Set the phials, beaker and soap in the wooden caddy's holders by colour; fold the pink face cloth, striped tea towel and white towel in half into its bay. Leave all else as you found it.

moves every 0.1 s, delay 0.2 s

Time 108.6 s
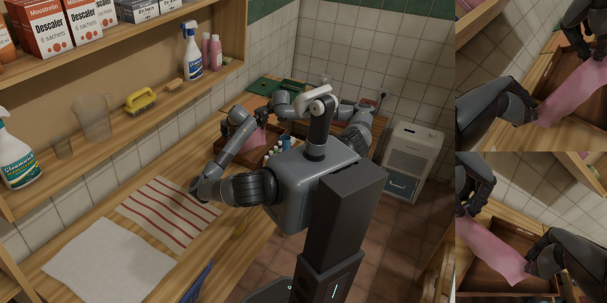C538 R539736602500600500443500582000t515536624i524553625m506553625r486542556e642695562 L502737581500600500540500408000t516462624i524445626m506446625r487452621e474728486

hold
R499500506501498501500 L501500504501498501500
R498500515502496502500 L502499510502496502500
R496499527504493504500 L504499519504492504500
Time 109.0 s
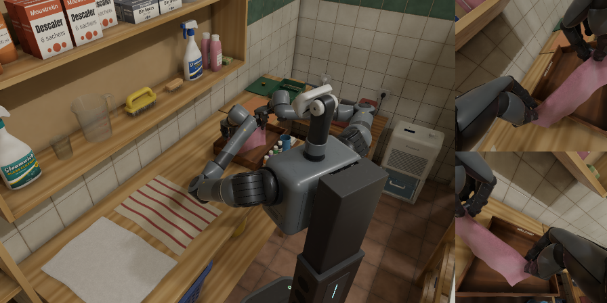C538 R539736603500600500443500582000t515536624i524553625m506553625r486542556e642695562 L502737582500600500541500409000t516462624i524445626m506446625r487452621e474728486

R494499538506490506500 L505500527506489506500
R493500545507487507500 L506499532508487507500
R493500550508486507500 L507499534508486507500
R493499551509486508500 L508499535508486507500e519477526
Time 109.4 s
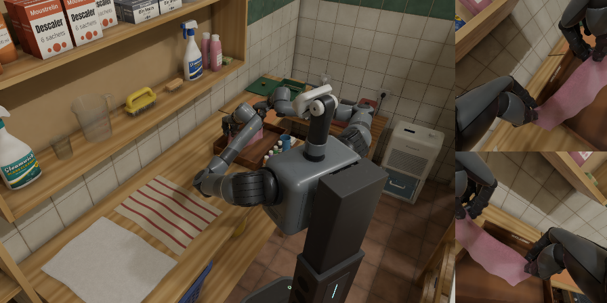C538 R537736614494600505435493576000t515536624i524553625m506553625r486542556e641696562 L503737589494600505550508414000t516462624i524445626m506446625r487452621e478726492

R493498550509486508500 L507499535509485507500e520473526
R493499547508487507500 L505498533509486507500
R493499542507489507500 L506499529507488506500
R495499531506492506500 L505499521505491505500
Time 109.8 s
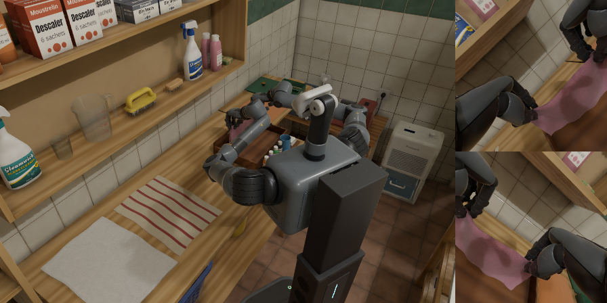C538 R533736639480597515421475556000t516536624i524553626m506553625r486542556e635697564 L506737607479597515568525431000t515462624i524445626m506446625r487452621e488717504

R498499519504495503500 L503499513504494503500
R499498508502497501500 L501499505
R499499502
L500500499501500500500
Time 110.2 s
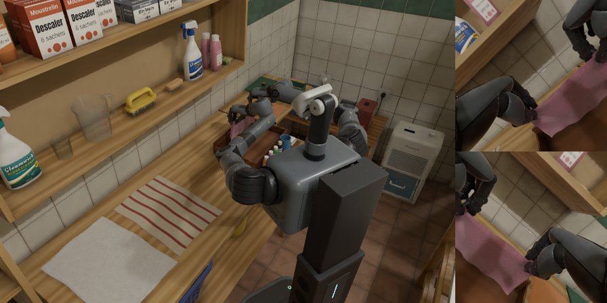C538 R531735651472594518417467545000t516537624i524553626m506553625r486542556e626698567 L507736616472594518574533441000t515461624i524445626m506445625r487452621e500710510

hold
hold
L500500500
hold
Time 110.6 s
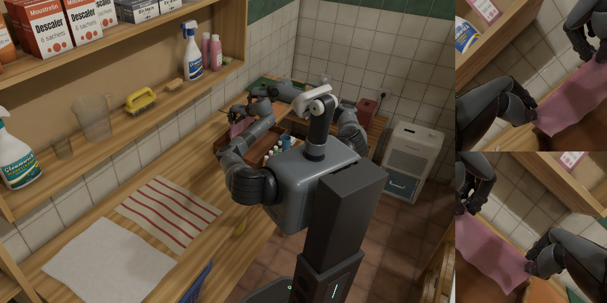C538 R530735651472594519417466544000t516537624i524553626m506553625r486542556e626698567 L507736615472594519574534442000t515461624i524445626m506445625r487452621e500710511

hold
hold
hold
hold
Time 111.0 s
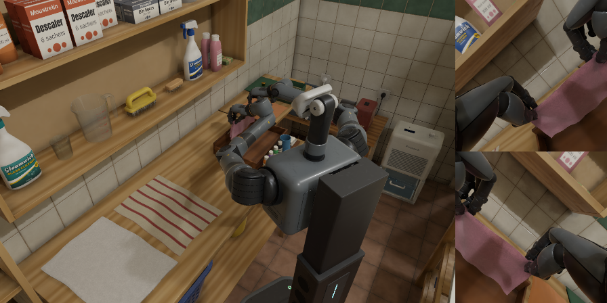C538 R531735651472594519417466544000t516537624i524553626m506553625r486542556e626698567 L507736615472594519574534442000t515461624i524445626m506445625r487452621e500710510

hold
hold
R499505500 L499505500
R498512502500501501500 L497512501500499500500
R497523504500502501500 L495522502501498500500
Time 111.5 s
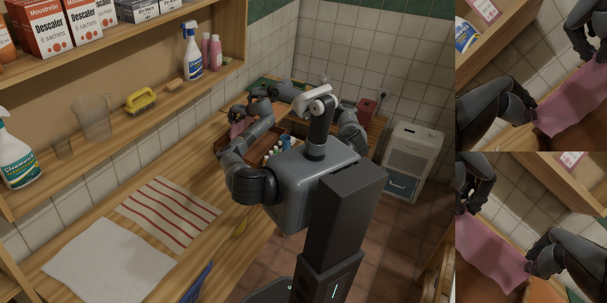C538 R531735651472594519417466544000t516537624i524553626m506553625r486542556e626698567 L507736615472594519574534442000t515461624i524445626m506445625r487452621e500710510

R496530504499502500500 L495530502501498500500
R499531501e494509499 L498531500500499499500e501505499
R504529498500501500500 L503529497e499503499
R512526493500501499500 L510525493500499499500e500504497
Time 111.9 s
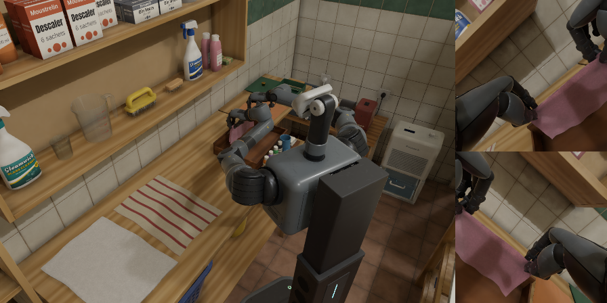C538 R529745652472594518418466547000t516537624i524553626m506553625r486542556e623702567 L506745616471594519575534444000t515461624i524445626m506445625r487452621e502713510

R517524489499500498500 L517524489499499498500e501504498
R519522488499500498500 L519523487499500498500e500505498
R519523488499500498500 L519523487498500498500e501504498
R518524488499500498500 L518524488498500498500e503503499
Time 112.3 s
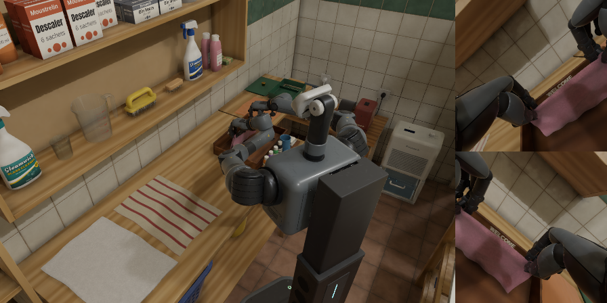C538 R534757650473595518418468548000t516537624i524553626m506553625r486542556e626706565 L510758613473595518577532444000t515461624i524445626m506445625r487452621e502715509

R519524488498500498500 L518523488499500498500e502501500
R519523488498500498500 L518523488499500497500e501498501
R518521489499500498500 L517522489498500498500e502495501
R513517491 L513517491498500498500e503497502
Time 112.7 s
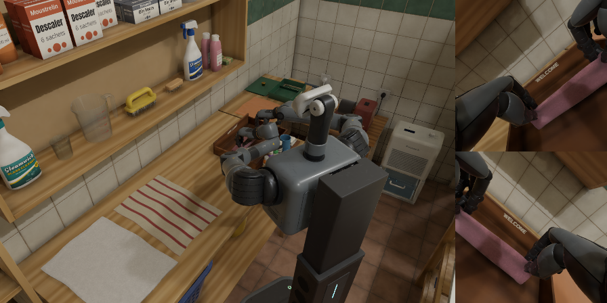C538 R542767644476596516417472548000t516537624i524553626m506553625r486542556e633708562 L518768608476596516577529444000t515462624i524445626m506445625r487452621e503716508

R509511494499500499500 L508511494e502499501
R504505497 L504505497
hold
hold
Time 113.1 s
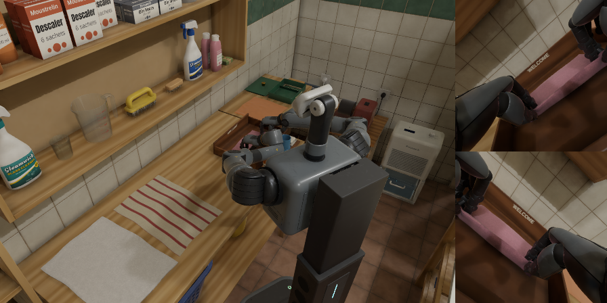C538 R548775640478597515417474549000t516537624i524553626m506553625r486542556e638710560 L524776604478597514578526443000t515462624i524445626m506445625r487452621e504715509

R500500500
hold
R499500500t503521492i499487495m500491495r500500501 Lt504480492i499514494m500507496r500499500
R498499501t502510496i500497498m500499497r500499504 L498499500t503491496i500504497m500500498r499492500e498496501
R498498501t501497499i501508499m500509499r500499505 L497499501t502505499i501493499m500492499r499488500e497493503
R498498501t501492500i501511499m500511500r500497507 L498498501t502510500i501488500m500491500r499486500e497493503
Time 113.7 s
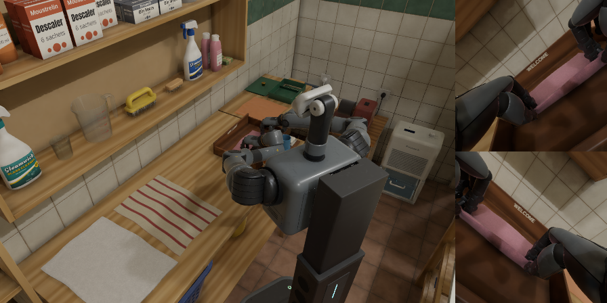C538 R549775640479597514417474549000t516537624i524553626m506553625r486542556e638710560 L525776604478597514578526443000t515462624i524445626m506445625r487452621e504715509

Rt501490500i501511499m500511500r500499507 L499499501t501512500i501491499m500491500r499489500e499496501
Rm500506501 L499499501t500508500m500496500
R500500500t500498500i500502500m500501500 Lt500502500i500500499
hold
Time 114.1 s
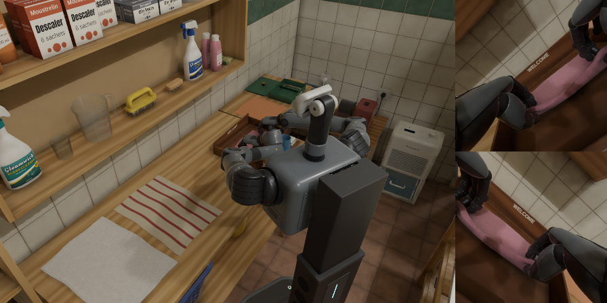C538 R548775640479597514417474549017t517530624i525563625m506564624r487540564e637710560 L524776604478597514578526443017t517469623i525435625m506436625r486437621e503713510

R499497500 L500497500
R499491501 L499491500
R498481501 L497481501
R496469501 L497470502
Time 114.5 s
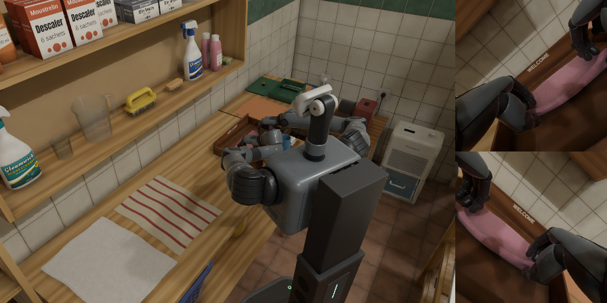C538 R548774640479597514417474549021t517528624i525565625m506565624r487541567e637710560 L524775604478597514578526443021t517472623i525435624m506435624r486434621e503712510

R495460500 L493460500500501500500e482482503
R494455498499501499500 L490455497499502499500e475479501
R494456491499503499500t500494500i501505500m500506500 L484456490498503499500t500506500i501493500m500494500r499494500e467481496
R494460483498506498500t500489500i501511500m500511500 L478461482498504498500t500511500i501489500m500489500r499489500e459485489
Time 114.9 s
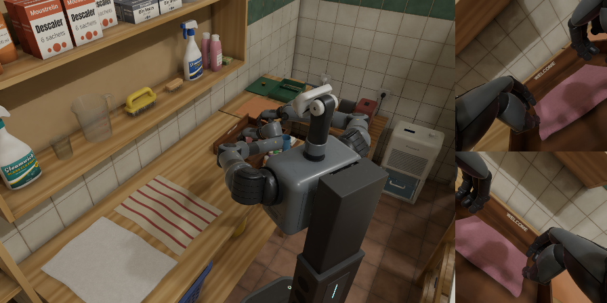C538 R546762641478597514417474549021t517528624i525565625m506565624r487541567e639705561 L522763605479597514578526443020t517472623i525435624m506435624r486434621e498707511

R495468476497508497500 L473468474497505497500e454488482
R495476471497508497500 L470477468496506497500e452493474
R496482467496509497500 L468483465496507497500e453494469
R497485466496510497500 L468486464496508497500e455493465
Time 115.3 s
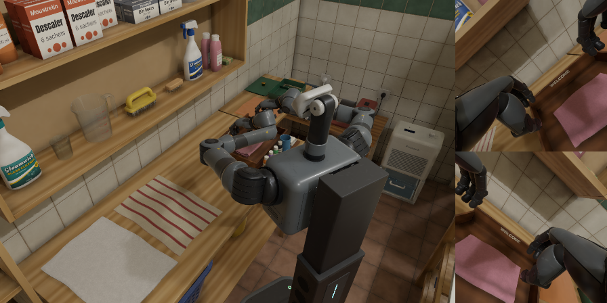C538 R544745634483598513420478557038t517520624i526574625m506574624r487541567e643698561 L513746598482598513575522437038t517480623i526426624m506425624r485425621e480700507

R497486466496509497500 L468487464496508496500e459492462
R498487466496509497500 L468488464495508496500
R497486467496510497500 L468487464495508497500
R497486467496510497500 L467487463496508497500
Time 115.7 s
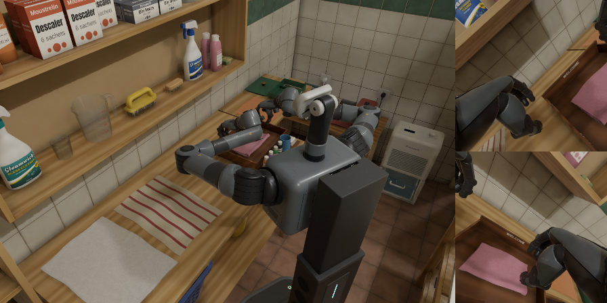C538 R543738621488599510427484567042t517517624i526576625m506576624r487541567e648695559 L501739584488599511568516429042t517482623i526424624m506424624r485423621e460697491

R497486466496509497500 L468487463496507496500
R497486466496509496500 L468488464495507496500e479481450
R497487468496509496500 L470488466496507496500
R497488471496508497500 L472488469496507497500
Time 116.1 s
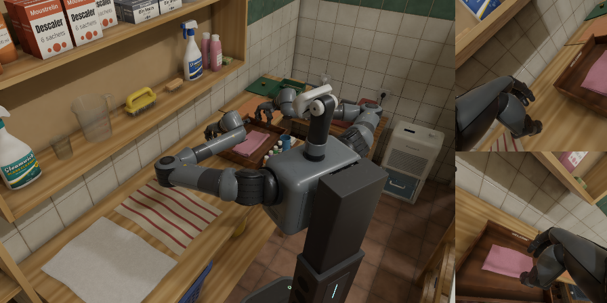C538 R542732606493600506438491578042t517517624i526576625m506576624r487541567e648693559 L487733568494600506560509420042t517483623i526424624m506424624r485423621e446693471

R498490477497506497500 L478491476497506498500
R499494484497504498500 L486494484498503498500
R499497492498502499500 L493496492498501499500
L497499497
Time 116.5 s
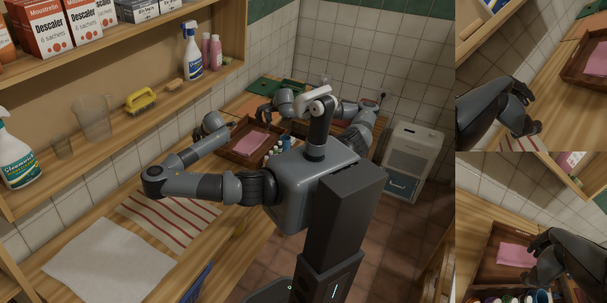C538 R541726592499600502449498586042t517517624i526576625m506576624r487541567e645692561 L473727552499600501550502413042t517483623i526424624m506424624r485423621e441685450

L499500500500500500500
hold
R500500499
B500500504
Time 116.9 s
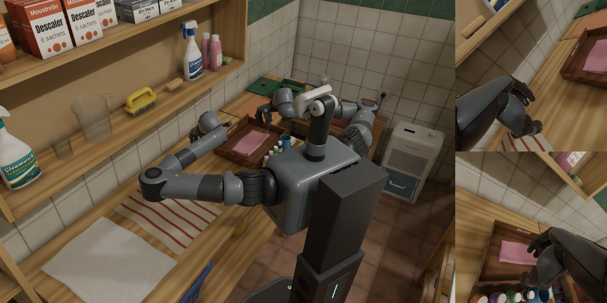C538 R541725590500600500451500587042t517517624i526576625m506576624r487541567e644692561 L471726550500600500549500413042t517483623i526424624m506424624r485423621e441683447

B500500515
B500500532
R498500499 L498500499 B500500548
Re498496501 B500500559
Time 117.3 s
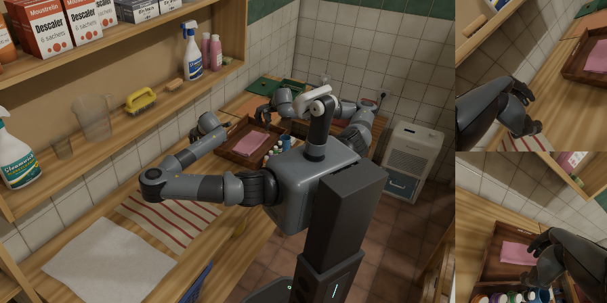C538 R539725589500600500449500586042t517517624i526576625m506576624r487541567e642692562 L470726549500600500550500414042t517483623i526424624m506424624r485423621e441683445

R497499498 L498500497 B500500566
B500500568
B500500568
B500500563
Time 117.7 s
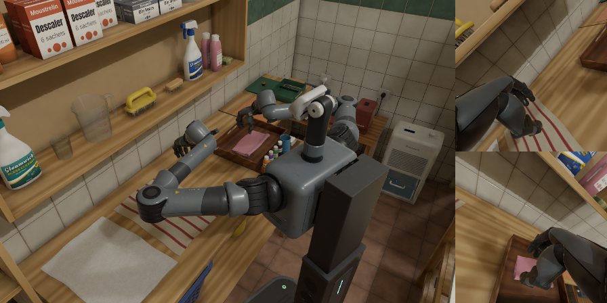C538 R515725581500600500436500577042t517517624i526576625m506576624r487541567e622691573 L454726530500600500564500423042t517483623i526424624m506424624r485423621e444683423

B500500554
B500500542
R501500501 L501500501 B500500527
R502500502 B500500511
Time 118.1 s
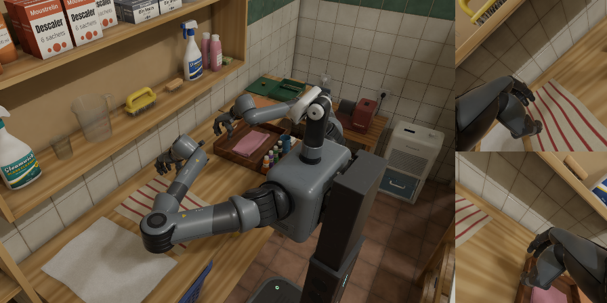C538 R491725568500600500422500563042t517517624i526576625m506576624r487541567e598691580 L442726505500600500578500437042t517483623i526424624m506424624r485423621e452683398

L501499503
R502500502
hold
hold
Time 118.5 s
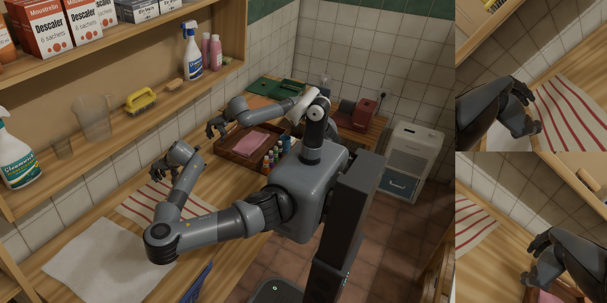C538 R486725564500600500419500559042t517517624i526576625m506576624r487541567e591691581 L439726499500600500581500441042t517483623i526424624m506424624r485423621e455683393

hold
hold
L501500500
hold
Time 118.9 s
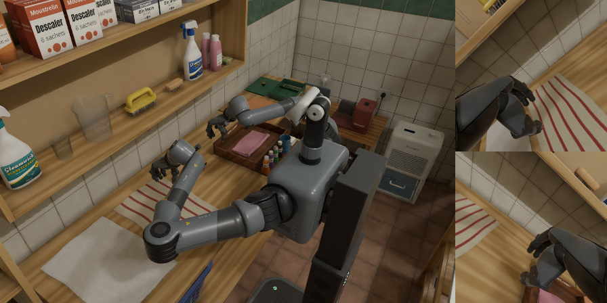C538 R486725564500600500419500559042t517517624i526576625m506576624r487541567e592691581 L439726500500600500581500441042t517483623i526424624m506424624r485423621e455684393

hold
R496503496 L498503499
R492508492 L495508497
R485514486 L491515495
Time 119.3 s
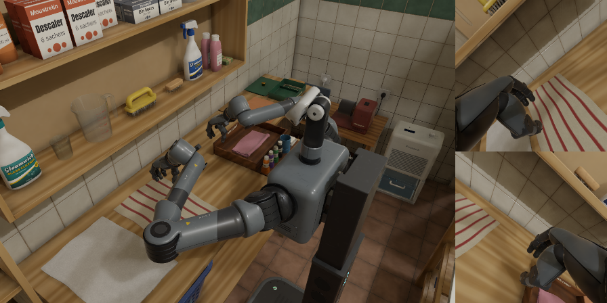C538 R487725564500600500419500559042t517517624i526576625m506576624r487541567e592691581 L439726500500600500581500441042t517483623i526424624m506424624r485423621e455684393

R478520480 L487520494
R473525476 L485525493
R470528473 L483527492
R469529472 L483528492
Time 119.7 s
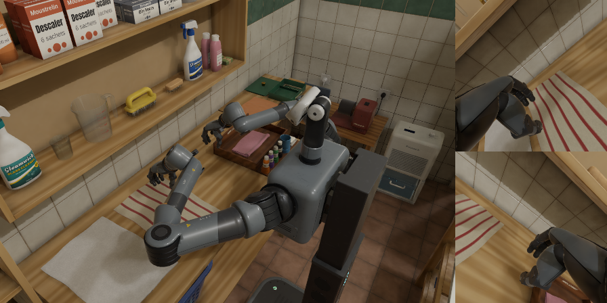C538 R480731558500600500419500559042t517517624i526576625m506576624r487541567e583696581 L436732498500600500581500441042t517483623i526424624m506424624r485423621e455685391

R470528473e463516486 L483528492
R470528473500501501500e464514484 L483528491
R470529472 L483528491500501500500
R471529472 L484529492
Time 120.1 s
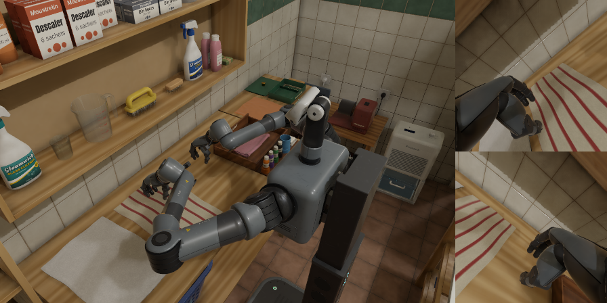C538 R466744546501600500419501559042t517517624i526576625m506576624r487541567e567705576 L428745494500600500581500441042t517483623i526424624m506424624r485423621e457689389

R472530474 L485530493
R476534479 L487533494
R482538484e483513482 L489537495e501513502
R489539490 L494538497
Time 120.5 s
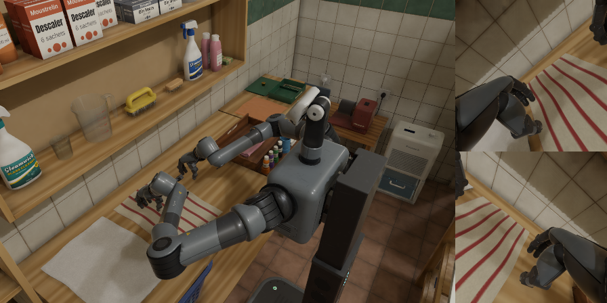C538 R453757534501600500420500560042t517517624i526576625m506576624r487541567e552712567 L421758491500600500580499440042t517483623i526424624m506424624r485423621e458694388

R494535495 L497534498
R498527498 L499526499
R500517500 L500517500
R501508501500500500500
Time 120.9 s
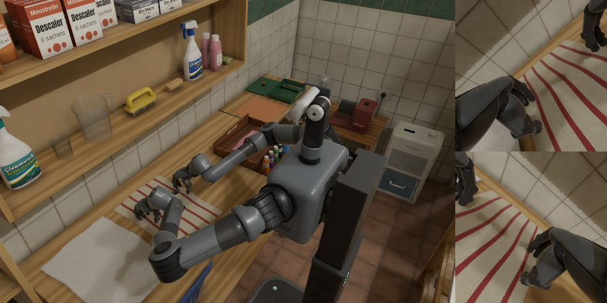C538 R447771529500600500420500559042t517517624i526576625m506576624r487541567e547718560 L418772489500600500580499440042t517483623i526424624m506424624r485423621e458701389

L500502500
L500500500
hold
R500500500
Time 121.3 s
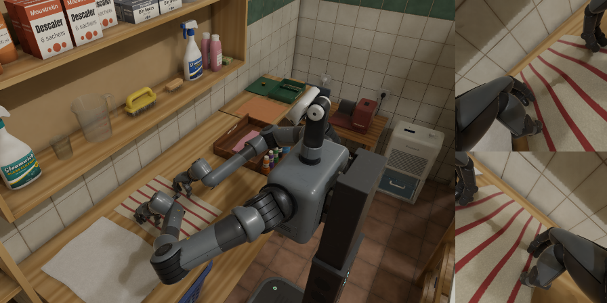C538 R447778529500600500420500560042t517517624i526576625m506576624r487541567e547720559 L417779489500600500580500440042t517483623i526424624m506424624r485423621e458704390

R500501500 L500501500
R500503500 L500502500
R500503500 L501503500
R500503500 L501503500
R501503499 L500503500
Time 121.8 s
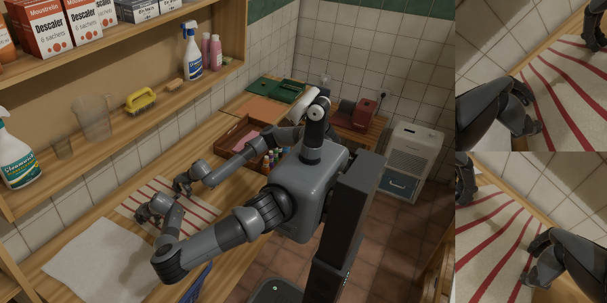C538 R447779529500600500420500560042t517517624i526576625m506576624r487541567e547720559 L417779489500600500580500440042t517483623i526424624m506424624r485423621e458704390

R501503499 L500503500
R500503500 L500503500
R500503500 L500503500
R500504500 L500504500
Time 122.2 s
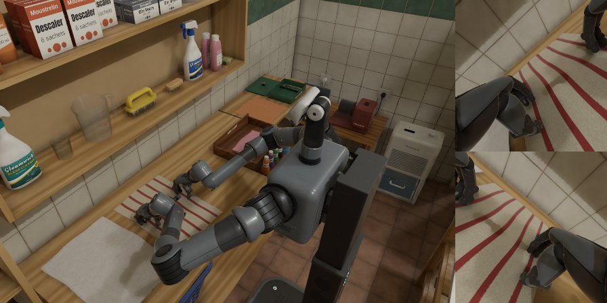C538 R447780529500600500420500560042t517517624i526576625m506576624r487541567e547721558 L418780489500600500580500440042t517483623i526424624m506424624r485423621e459705390

hold
Li500500501
Lt500500501
R500504501
Ri500499500
Li500499500
hold
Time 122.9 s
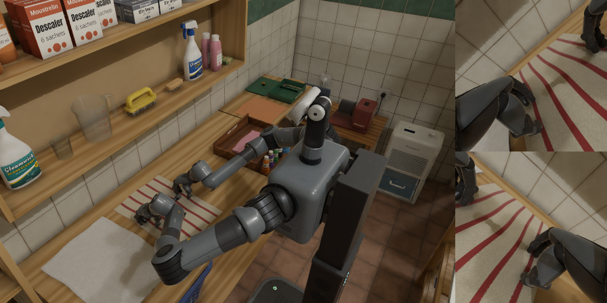C538 R447780529500600500420500559042t517517623i526576625m506576624r487541567e547721558 L418780489500600500580500440042t516482624i526425625m506424624r485423621e459705390

R500504501500500499500t500503500i500498500m500498500 Lt501496500i500503500m500502500r500503500
Rt500505500i500495500m500495500 Lt500494500i500505500m500505500r500505500
L499504499500500499500i499506500r500505500
R500505501t500504500i500495500m500495500 L499504499t500494499i499506499m500505500r500505500
Rt500504500i500495500m500495500 Lt501494499i499506499m500505500r500505500
Rm500495500 Lt501495500i500505500m500505500r500505500
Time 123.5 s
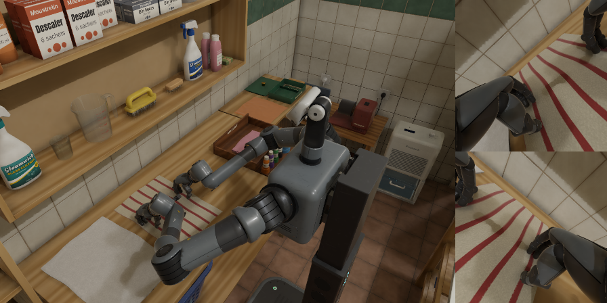C538 R447780529500600500419500559036t516520623i526573625m506572624r487541567e547721558 L418780489501600500580500440035t516480624i526428625m506428624r485428621e459705390

R500504501t501505500i500495500m500495500 Lm500505500r500506500
Rt501505500i500495500m500495500 Lt500496500i500504500m500505500r500506500
Rt501505500i500495500m500495500 Lt500494500i500505500m500505500r500506500
R500505501t500505500i500495500m500495500 Li500505500m500505500r501506500
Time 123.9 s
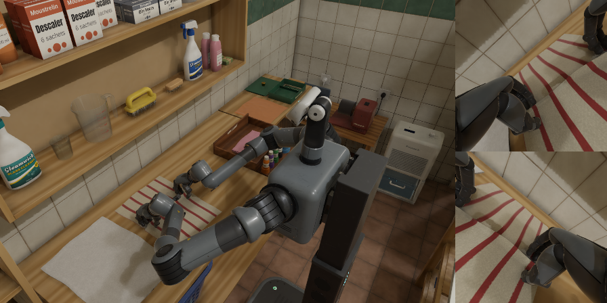C538 R447780529500600500419501559029t516522624i525568625m506566624r487541567e547721558 L418780489501600500580500440025t517475624i525434625m506434624r486434621e459705390

Rt500506500i500495500m500495500 L499504500t500494500i500505500m500505500r501506500
Rt500506500i500495500m500495500 Lt501493499i500505500m500505500r501506500
R500504502t501507500i500495500m500495500 Lt501493499i500505500m500505500r501506500
Rt501507500i499495500m500495500 Lt501493499i499505500m500505500r501506500
